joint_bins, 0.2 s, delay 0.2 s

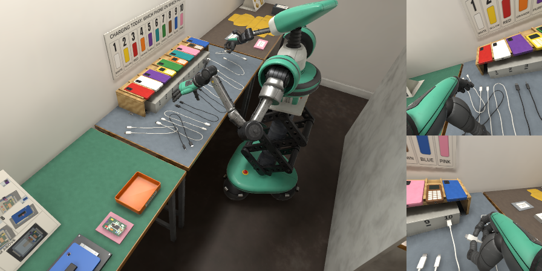R joints 86 80 -88 125 41 -62 108, 521 -288 113, 29 33 -90, 76 -65 0, 2, tips 18 34 106, 19 58 108, 7 45 63, -10 43 55, -22 42 50. L joints 6 54 33 124 53 -96 36, 436 428 203, 7 -16 -98, -91 -42 0, 96, tips 15 12 123, 21 -106 124, 4 -106 125, -13 -107 122, -28 -104 102. Torso joints 227. Base. Camera -85 1346 1014, 28 -64 -72, -88 -46 6

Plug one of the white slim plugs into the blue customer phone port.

128 103 132 112 124 93 159 0 128 128 128 128 128 128 128 128 128 128 128 128 128 128 128 128 128 128 128 128 128 128 255 128 128 128 128 128 128 128 128 128 128 128 128 128 128 128 128 128 128 128
